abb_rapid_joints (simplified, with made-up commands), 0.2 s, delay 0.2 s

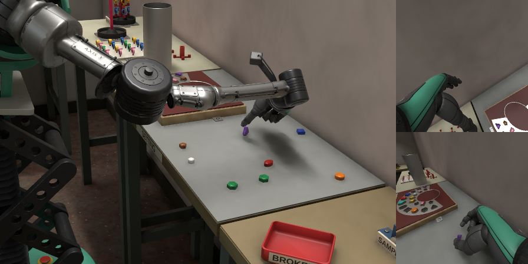R joints 62 47 -50 60 116 -74 -30, 564 -245 44, -38 50 -78, 77 63 2, 19, tips 15 24 125, 15 70 125, 7 44 74, -10 41 66, -22 40 59. L joints 103 29 -56 86 60 -103 45, 587 119 371, 0 0 -100, -100 0 0, 96, tips 15 12 123, 21 -106 124, 4 -106 125, -13 -107 122, -28 -104 102. Torso joints 217. Base. Camera -35 -1288 563, 37 83 -42, 92 -39 3
T_ROB_R: MoveAbsJ [61.5,47.2,-50.2,60.3,115.8,-74.5,-30.3], v10, fine, tool0;
T_ROB_R: g_MoveTo 18.5;
T_ROB_R: Set_thumb [14.8,23.5,124.5];
T_ROB_R: Set_index [15.2,70.4,125.2];
T_ROB_R: Set_middle [6.6,43.8,73.8];
T_ROB_R: Set_ring [-9.6,40.5,65.7];
T_ROB_R: Set_little [-21.6,39.5,59.0];
T_ROB_L: MoveAbsJ [103.5,29.4,-56.0,85.9,60.2,-102.7,44.7], v10, fine, tool0;
T_ROB_L: g_MoveTo 96.0;
T_ROB_L: Set_thumb [15.1,12.0,123.1];
T_ROB_L: Set_index [21.1,-105.7,124.2];
T_ROB_L: Set_middle [4.0,-106.2,125.3];
T_ROB_L: Set_ring [-12.5,-106.9,121.5];
T_ROB_L: Set_little [-28.1,-104.4,102.2];
Set_torso [217.5];
Set_base [0.0,0.0,0.0];

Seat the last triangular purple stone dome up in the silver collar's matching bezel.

T_ROB_R: MoveAbsJ [59.9,52.9,-51.5,73.9,108.5,-66.1,-27.2], v300, fine, tool0;
T_ROB_R: g_MoveTo 19.9;
T_ROB_R: Set_thumb [14.8,22.5,124.5];
T_ROB_R: Set_index [15.2,71.3,125.2];
T_ROB_R: Set_middle [6.6,43.9,74.0];
T_ROB_R: Set_ring [-9.6,40.5,65.1];
T_ROB_R: Set_little [-21.5,39.5,59.1];
